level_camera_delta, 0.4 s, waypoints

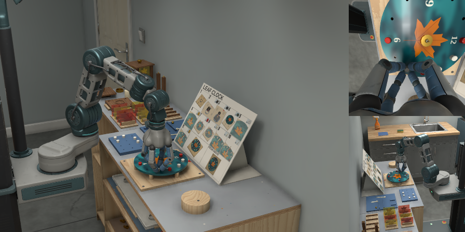R -63 816 1513, 0 100 0, 94 0 -35, 17, tips 0 -18 157, 18 0 157, 0 18 157, -18 0 157. Base. Camera 871, 0 38 93, 100 0 0

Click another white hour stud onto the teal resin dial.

R500499500500500500492t500505500i495500500m500496500r505500500 B500500500
